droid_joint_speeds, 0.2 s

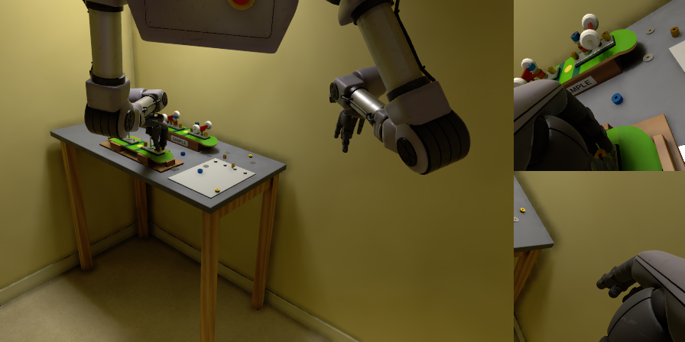R joints -36 30 139 9 -65 24, 306 -329 1006, 0 0 -100, 100 0 0, 96, tips 15 -12 123, 26 105 124, 5 106 125, -16 106 122, -40 102 103. L joints 1 7 89 15 -54 -15, 481 293 847, 0 1 -100, -98 21 0, 5, tips 15 -38 124, 21 -57 125, 5 -58 125, -12 -43 56, -28 -40 50. Torso joints 764. Base. Camera -693 -130 1348, 90 4 -43, 9 -99 8

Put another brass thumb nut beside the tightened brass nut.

[-0.01, 0.02, 0.00, 0.00, 0.01, 0.02, 0.00, 0.000, 0.000, 0.000, 0.000, 0.000, 0.000, 0.000, 0.000, 0.000, 0.000, 0.000, 0.000, 0.000, 0.000, 0.000, 0.45, 0.47, -0.41, 1.72, -0.88, -2.42, 1.00, 0.000, 0.000, 0.000, 0.000, 0.000, 0.000, 0.000, 0.000, 0.000, 0.000, 0.000, 0.000, 0.000, 0.000, 0.000, 0.000, 0.000, 0.000, 0.00]
